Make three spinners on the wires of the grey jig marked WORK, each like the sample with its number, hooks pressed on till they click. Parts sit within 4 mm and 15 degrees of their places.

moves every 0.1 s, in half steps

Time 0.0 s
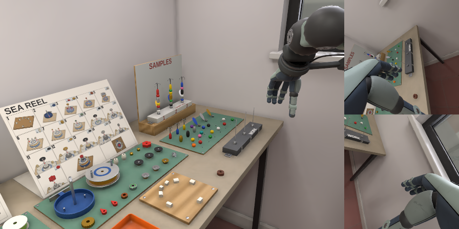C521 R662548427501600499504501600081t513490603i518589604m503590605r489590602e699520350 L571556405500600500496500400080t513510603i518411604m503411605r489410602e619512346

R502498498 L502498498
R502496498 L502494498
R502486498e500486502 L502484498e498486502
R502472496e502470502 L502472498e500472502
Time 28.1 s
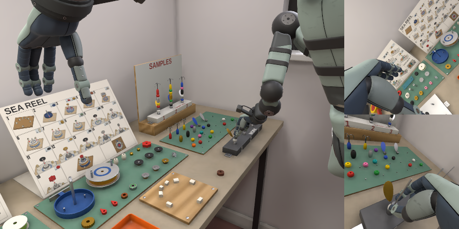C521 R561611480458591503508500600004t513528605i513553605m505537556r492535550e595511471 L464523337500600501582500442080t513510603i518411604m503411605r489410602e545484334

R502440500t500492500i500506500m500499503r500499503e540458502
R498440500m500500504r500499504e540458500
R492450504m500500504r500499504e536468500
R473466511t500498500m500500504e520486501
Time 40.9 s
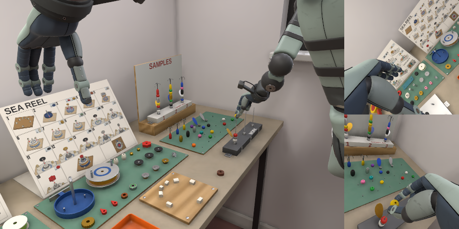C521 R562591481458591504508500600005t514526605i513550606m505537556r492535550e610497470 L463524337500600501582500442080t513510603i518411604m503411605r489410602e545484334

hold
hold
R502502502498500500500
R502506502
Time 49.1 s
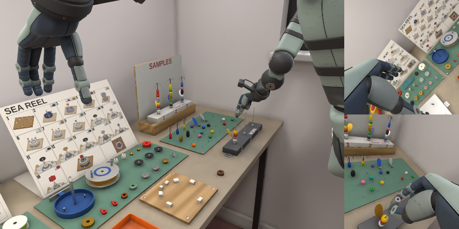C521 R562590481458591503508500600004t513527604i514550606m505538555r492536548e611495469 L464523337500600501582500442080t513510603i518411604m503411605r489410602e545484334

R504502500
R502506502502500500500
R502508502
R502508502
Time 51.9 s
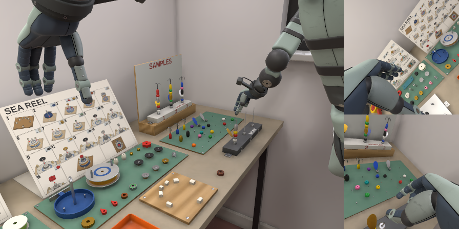C521 R562589489458591504508499600015t513520605i513558606m505537557r492534552e615496473 L464523337500600501582500442080t513510603i518411604m503411605r489410602e545484334

R500504584m500500502
R501526592m500500502
R503540592m500500502r500500501
R503552588
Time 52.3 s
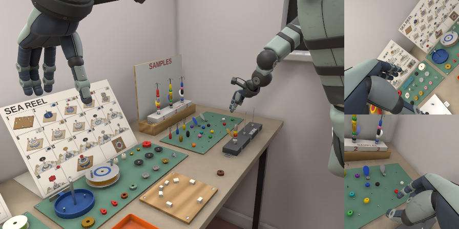C521 R561596509458591504508500600015t513520605i513559606m505537560r492534555e623503484 L464523337500600501582500442080t513510603i518411604m503411605r489410602e545484334

R503558586m500500502
R502562584m500500502
R502564582
R502562574
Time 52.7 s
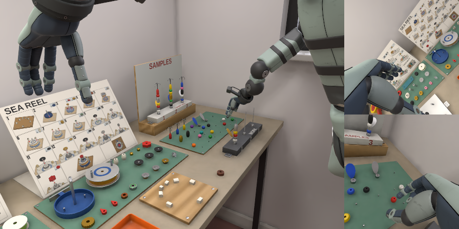C521 R561610527458591504508500600015t512520605i513559606m505537562r492534555e625515492 L464523337500600501582500442080t513510603i518411604m503411605r489410602e545484334

R501558564
R501552550
R502546536
R501534518
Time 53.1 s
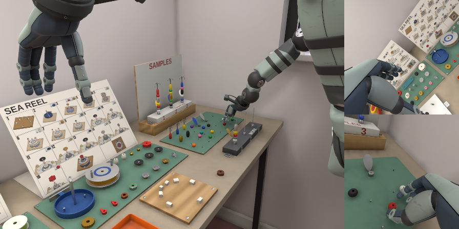C521 R561621537458591504508500600015t512520605i513559606m505537562r492534555e623524496 L464523337500600501582500442080t513510603i518411604m503411605r489410602e545484334

R500524506
R500512498
hold
hold
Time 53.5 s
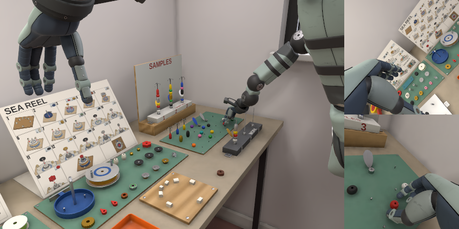C521 R561623537458590504508500600015t512520605i513559606m505537562r492534555e622527496 L464523337500600501582500442080t513510603i518411604m503411605r489410602e545484334

hold
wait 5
R502504498t500505500i500494500
R502508498t500507500i500493500
R502506500i500492499
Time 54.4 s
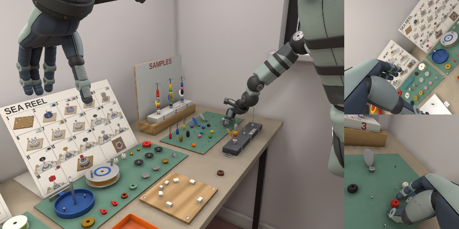C521 R561624537457590504508500600011t513523605i513555606m505537562r492534555e622527496 L464523337500600501582500442080t513510603i518411604m503411605r489410602e545484334

Rt500506499i501492499
Rt500507499i501493499
Rt499503499i500499500
Rt500507498i501496498m500500499r500500499
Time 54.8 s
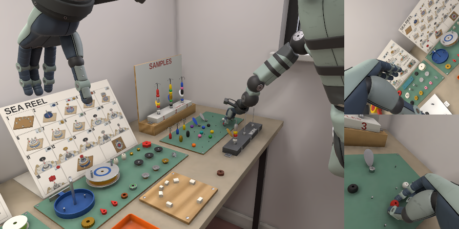C521 R561624537457590504508500600006t513525605i513550606m505537562r492534555e622528496 L464523337500600501582500442080t513510603i518411604m503411605r489410602e545484334

Rt500509497i501494497m500500497r500500497
hold
R502500500i501493498m500500497
R502488498m500500497r500500498
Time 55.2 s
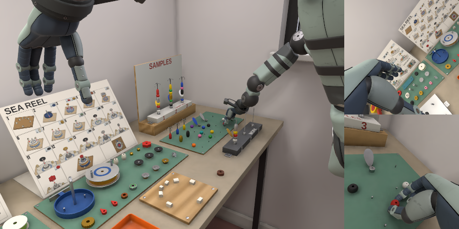C521 R561624537458590504508500600004t514527604i513550605m505537559r492534552e622528496 L464523337500600501582500442080t513510603i518411604m503411605r489410602e545484334

R503472490i501494499r500500498
R505458472t499505499i500495499m500500497
R503452450t500505499m500500499r500501499e512468491
R500448428
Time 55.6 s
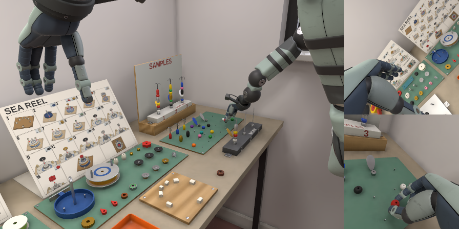C521 R561617531457590504508500600005t513527604i513550606m505537556r492534550e624522495 L464523337500600501582500442080t513510603i518411604m503411605r489410602e545484334

R502446416
R501444412
R501446410i501494498
R501448410498500500500t501507499i501493498
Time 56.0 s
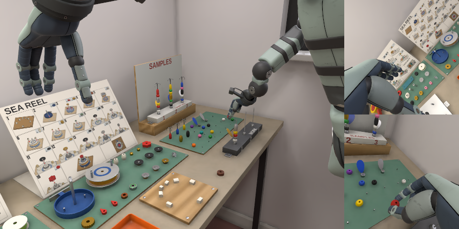C521 R561605513457590504508499600005t513526605i513550606m505537556r492535550e622511489 L464523337500600501582500442080t513510603i518411604m503411605r489410602e545484334

R503448410t501507498r500500499
R503448410t501508498i501492498m500500499
R501450412m500500498
R502458422r500501499
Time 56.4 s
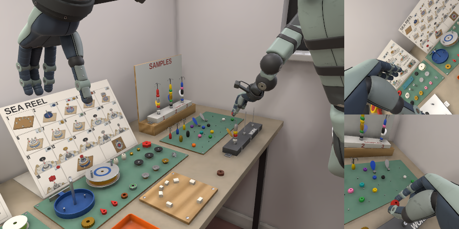C521 R561594493457590504508500600004t513527605i513550606m505537556r492535549e617500478 L464523337500600501582500442080t513510603i518411604m503411605r489410602e545484334

R503468434
R503478448t500507498i501494497
R502490464t500506499i501494498
R503506480t500505499i501495498m500500501r500499501
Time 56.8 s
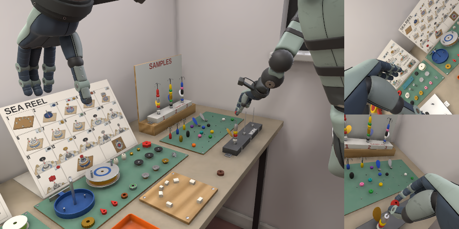C521 R562589481458590504508500600004t513527605i513550605m505537555r492536549e612495470 L464523337500600501582500442080t513510603i518411604m503411605r489410602e545484334

R502516494m500500502
R502514500
Rr500500501
hold
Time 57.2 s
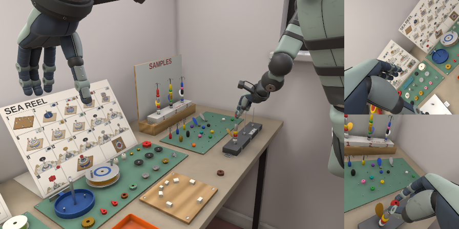C521 R562591481458591503508500600005t513526605i513550605m506537556r492535550e610496469 L463523337500600501582500442080t513510603i518411604m503411605r489410602e545484334

hold
R502502502
R502506502
R502508502
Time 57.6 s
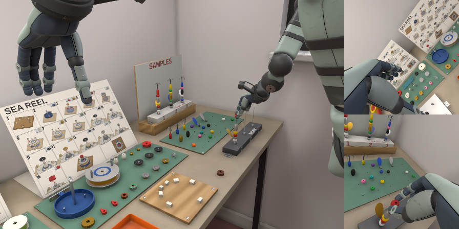C521 R562592481458591503508500600005t513526605i513550605m506537556r492535550e609496469 L464523337500600501582500442080t513510603i518411604m503411605r489410602e545484334

R502508502
R502508500
R502508500
R502512500
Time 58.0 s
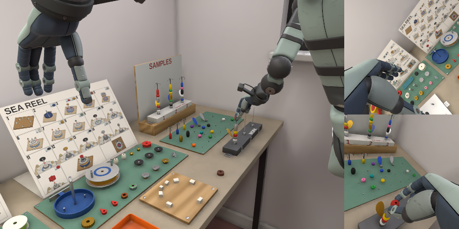C521 R561594481458591503508500600005t513526605i513550605m506537556r492535550e608497469 L464523337500600501582500442080t513510603i518411604m503411605r489410602e545484334

R502516500
R504516500e486518509
R504516502
hold
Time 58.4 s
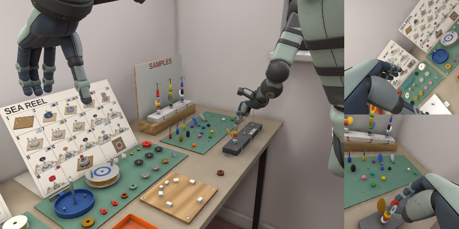C521 R561597481458591503508500600005t513526605i513550605m506537556r492535550e605500471 L464523337500600501582500442080t513510603i518411604m503411605r489410602e545484334

hold
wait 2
R502500500
R502502500
hold
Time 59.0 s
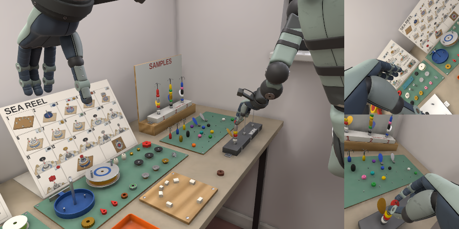C521 R561598481458591503508500600005t513526605i513550605m506537556r492535550e605501471 L464523337500600501582500442080t513510603i518411604m503411605r489410602e545484334

hold
hold
R504502500t500503499i500498499
Rt500501500i500499500
R502502502t500499500i500501500
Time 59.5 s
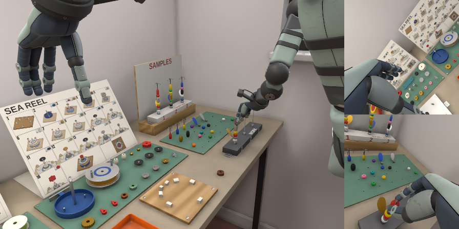C521 R562598481458591503508500600005t513526605i513551605m506537556r492535550e604501471 L464523337500600501582500442080t513510603i518411604m503411605r489410602e545484334

R502498502t500499500
R502486502t500499500i500501500
R500474504t500498500i500501500
R497466520t500495500i500505500
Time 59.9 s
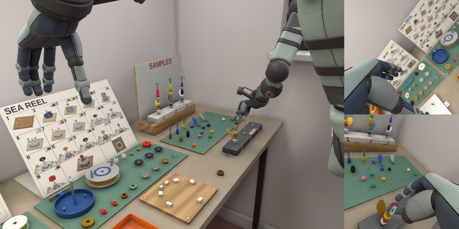C521 R561596481458591503508500600007t513525605i513552605m506537556r492535550e607499471 L464523337500600501582500442080t513510603i518411604m503411605r489410602e545484334

R490464541i500506500m500499503r500499502
R479478565r500499504
R472496584m500499503r500499504
R469516592t500500499m500500502
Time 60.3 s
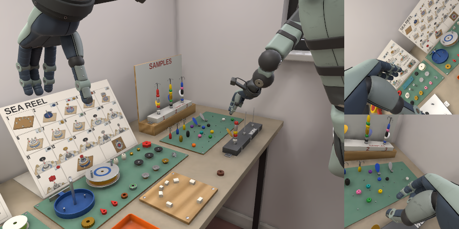C521 R557591494458591503508500600014t513520605i513557605m506536559r492534554e615500478 L464523337500600501582500442080t513510603i518411604m503411605r489410602e545484334

R469532592m500500502r500500502
R471542590
R471550588i499501500m500500502
R472558582
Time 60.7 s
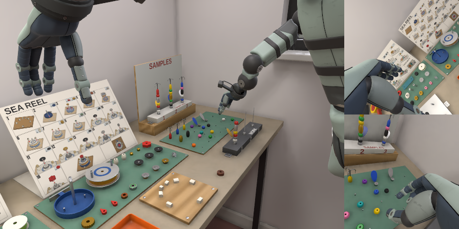C521 R549600514458591503508500600014t513520604i513558605m506536561r492534555e615510486 L464523337500600501582500442080t513510603i518411604m503411605r489410602e545484334

R474562577m500501501
R476564571
R479562561
R482556547
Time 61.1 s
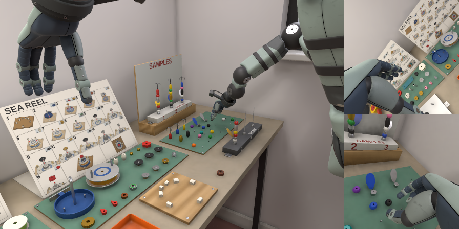C521 R544614530458591503508500600015t513520604i512559605m506537562r492534555e610523490 L464523337500600501582500442080t513510603i518411604m503411605r489410602e545484334

R488548533
R495538516
R500526502
R502512498
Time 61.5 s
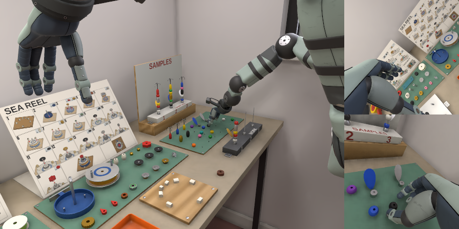C521 R542623534458591503508500600015t513520604i512559605m506537562r492534555e606530490 L464523337500600501582500442080t513510603i518411604m503411605r489410602e545484334

hold
R502500498
hold
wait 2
R502504500t499502500i500496500
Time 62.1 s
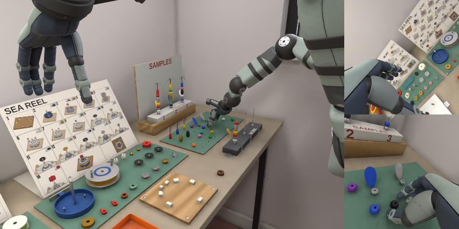C521 R542623534457590503508500600015t513520604i512559605m506537562r492534555e606531490 L464523337500600501582500442080t513510603i518411604m503411605r489410602e545484334

R502508498t499504500i500494500
R502506498t500504500
Rt500504500i501494500
R502504500t500504500i501494500
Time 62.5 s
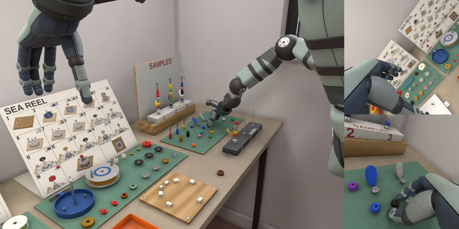C521 R542624534457590503508500600009t513523604i513554606m506537562r492534555e606532490 L464523337500600501582500442080t513510603i518411604m503411605r489410602e545484334

Ri501494500
Rt500504500i501494500
Rt500501500i500497499
Rt500505499i501493498m500500499r500500499
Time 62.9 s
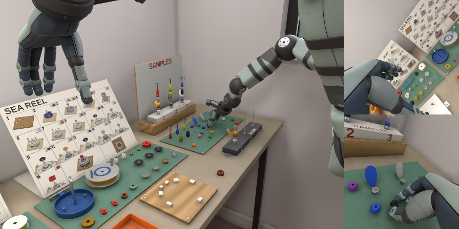C521 R542624534457590503508500600006t513525605i513550606m506537562r492534555e606532490 L464523337500600501582500442080t513510603i518411604m503411605r489410602e545484334

R504502500t500507498i501492497m500500497r500500497
R506490498t500508498i501491497
R512474491m500500497
R527458477t500506498i501494498m500500497r500500498
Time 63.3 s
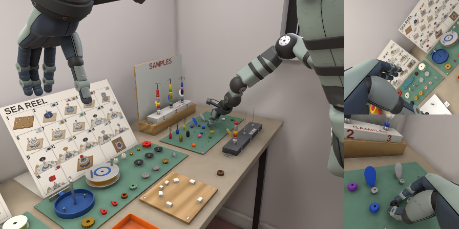C521 R543622533457590503508500600005t513525605i513549606m506537559r492534553e607529490 L463523337500600501582500442080t513510603i518411604m503411605r489410602e545484334

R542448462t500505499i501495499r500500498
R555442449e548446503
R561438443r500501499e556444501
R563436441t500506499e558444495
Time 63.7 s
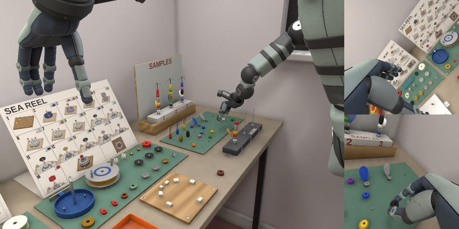C521 R553610523457590503508500600005t513525605i513549606m506537557r492534551e618517491 L464523337500600501582500442080t513510603i518411604m503411605r489410602e545483334

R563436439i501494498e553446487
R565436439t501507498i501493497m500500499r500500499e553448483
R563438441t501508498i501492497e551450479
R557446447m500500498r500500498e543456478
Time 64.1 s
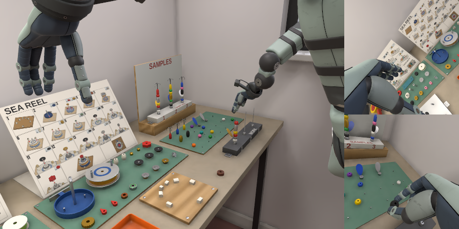C521 R567596510457590504508500600005t513525605i514548606m506537557r492535550e630505487 L464523337500600501582500442080t513510603i518411604m503411605r489410602e545484334

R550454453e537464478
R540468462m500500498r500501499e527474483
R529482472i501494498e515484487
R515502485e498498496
